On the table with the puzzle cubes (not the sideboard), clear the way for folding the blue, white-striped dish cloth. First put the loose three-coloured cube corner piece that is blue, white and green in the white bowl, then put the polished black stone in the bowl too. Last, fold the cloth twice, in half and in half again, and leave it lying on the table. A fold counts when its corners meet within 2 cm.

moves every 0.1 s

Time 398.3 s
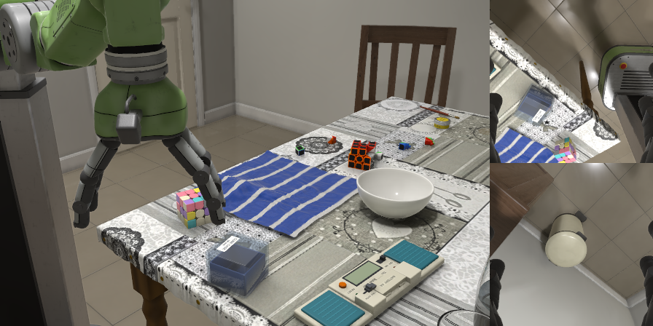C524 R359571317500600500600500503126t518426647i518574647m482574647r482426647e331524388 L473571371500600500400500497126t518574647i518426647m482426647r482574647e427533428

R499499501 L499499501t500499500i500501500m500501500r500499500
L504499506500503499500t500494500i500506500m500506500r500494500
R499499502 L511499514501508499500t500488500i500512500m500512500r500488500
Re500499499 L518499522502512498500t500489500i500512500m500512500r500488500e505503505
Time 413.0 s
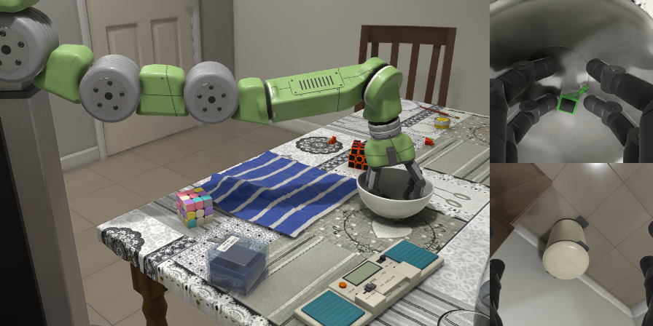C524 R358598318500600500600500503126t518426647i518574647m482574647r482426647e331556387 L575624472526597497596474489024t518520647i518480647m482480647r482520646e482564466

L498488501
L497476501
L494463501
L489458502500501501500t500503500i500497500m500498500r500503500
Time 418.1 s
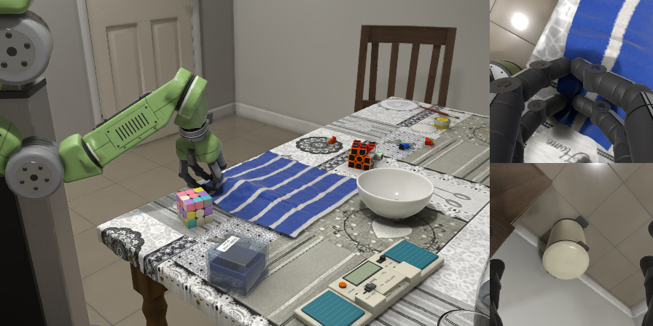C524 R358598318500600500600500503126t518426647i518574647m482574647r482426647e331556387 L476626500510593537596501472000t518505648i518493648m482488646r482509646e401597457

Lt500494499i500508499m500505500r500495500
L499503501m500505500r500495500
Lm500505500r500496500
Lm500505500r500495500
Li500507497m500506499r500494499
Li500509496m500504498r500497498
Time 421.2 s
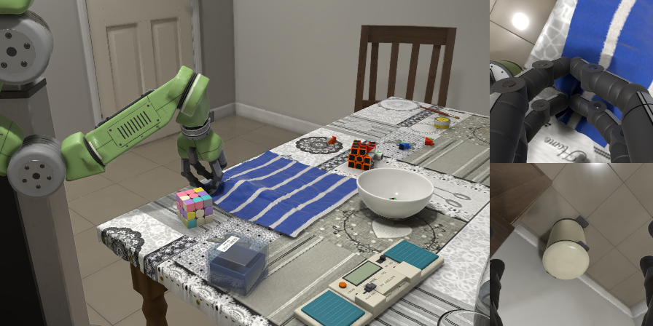C524 R358598318500600500600500503126t518426647i518574647m482574647r482426647e331556387 L478624500509593536596501472000t518504648i518494649m482490647r482506647e402596457

L521471499500500499500
L527468499
L537480502499500499500
L545496506498500500500
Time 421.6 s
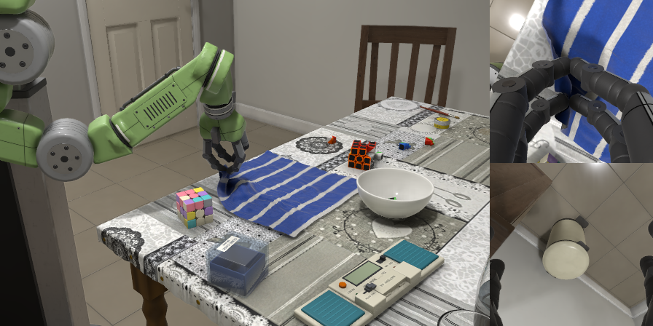C524 R358598318500600500600500503126t518426647i518574647m482574647r482426647e331556387 L491615500509593536596501473000t518504648i518494649m482490647r482506647e415590460

L548505508497500500500
L548507506497500500500
L545506497496501500500
L540503484495501500500
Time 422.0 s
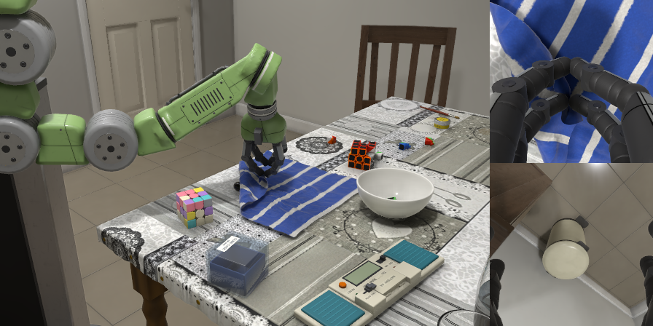C524 R359598318500600500600500503126t518426647i518574647m482574647r482426647e331556387 L512617499507595531596502472000t518504648i518494649m482490647r482506647e435587465

L531500470494500500500
L523498460492500500500
L519497455491500501500
L516497455491500502500
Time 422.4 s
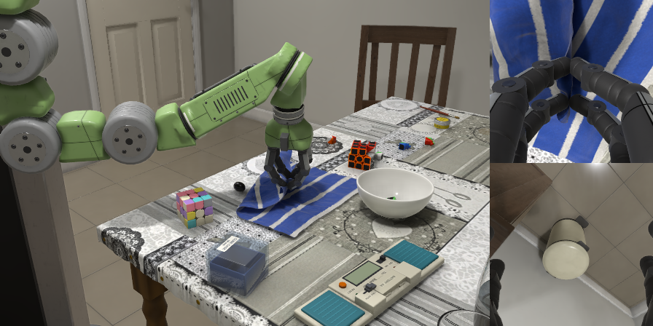C524 R358598318500600500600500503126t518426647i518574647m482574647r482426647e331556387 L522617481505598520596501473000t518504648i518494649m482490647r482506647e446582462

L504496459493500501500
L490497464494501501500
L474500476
L465506489498500500500
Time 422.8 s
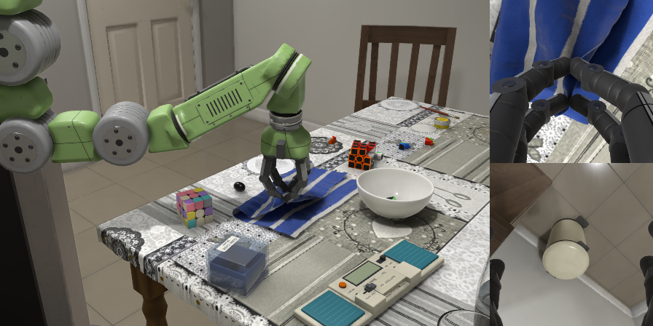C524 R358598318500600500600500503126t518426647i518574647m482574647r482426647e331556387 L516617468504599514596500472000t518504648i518494649m482490647r482506647e443581458

L472513500
L485517506
L495513506
L499505503
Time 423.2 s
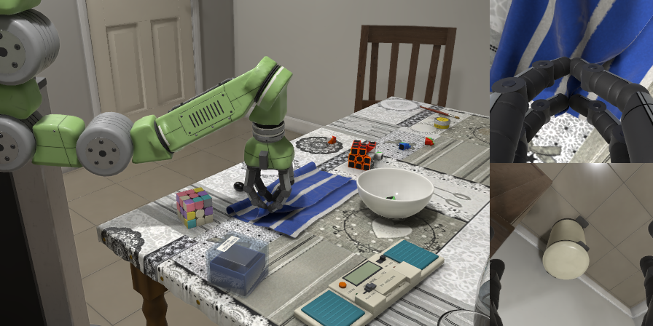C524 R358598318500600500600500503126t518426647i518574647m482574647r482426647e331556387 L511622469504599513596500472000t518504648i518494649m482490647r482506647e436586459

hold
hold
hold
hold
hold
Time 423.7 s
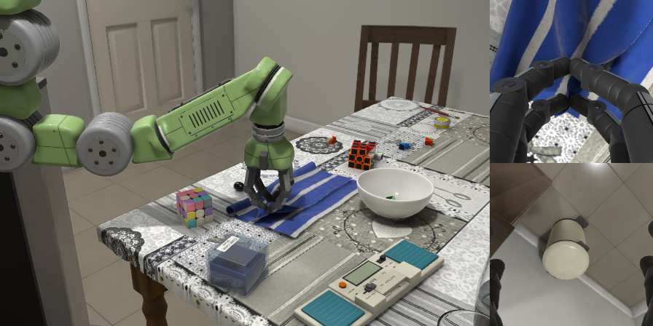C524 R358598318500600500600500503126t518426647i518574647m482574647r482426647e331556387 L510622469504599513596500472000t518504648i518494649m482490647r482506647e436586459

hold
hold
hold
hold
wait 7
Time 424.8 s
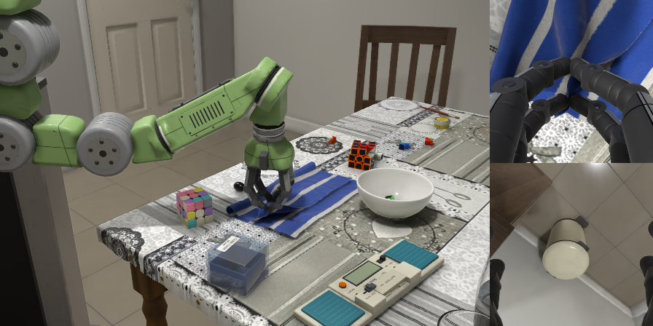C524 R358598318500600500600500503126t518426647i518574647m482574647r482426647e331556387 L510622469504599513596500472000t518504648i518494649m482490647r482506647e436586459

hold
hold
hold
hold
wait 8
